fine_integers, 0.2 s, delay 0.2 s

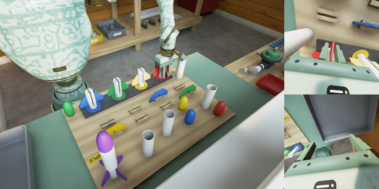R 478 -254 249, 0 0 -100, 0 -100 0, 110. L 331 480 57, 6 1 -100, 13 -99 0, 21. Base. Camera 910 68 620, -63 30 -71, 43 90 1
47762,-25404,24924,31400,16,-35,11000,33105,48029,5716,-31265,-2106,-946,2148,0,0,0

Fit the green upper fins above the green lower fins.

47783,-25413,24912,31399,15,-34,11000,33244,48050,12040,-31310,-2041,-1012,2148,6,3,0
